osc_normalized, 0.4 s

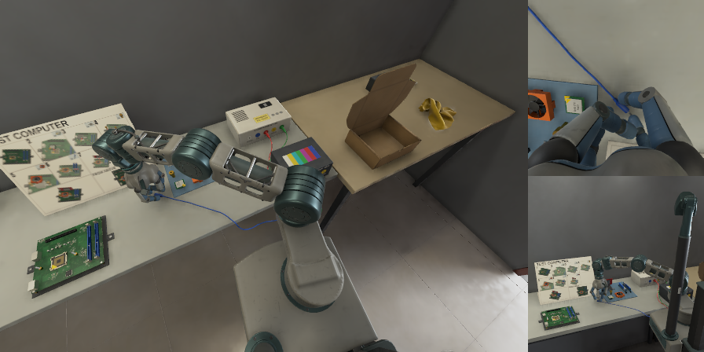R 502 420 37, -5 -8 -100, 48 87 -10, 0, tips 0 28 121, 18 0 157, 0 45 158, -18 0 157. Base. Camera 9 143 731, 54 -16 -82, -28 -96 0

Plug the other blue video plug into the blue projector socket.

[0.019, 0.000, -0.074, 0.000, 0.000, 0.000, 1.00, 0.000, 0.000, 0.000, 0.000, 0.000, 0.000, 0.000, 0.000, 0.000, 0.000, 0.000, 0.000, 0.000, 0.000, 0.000]
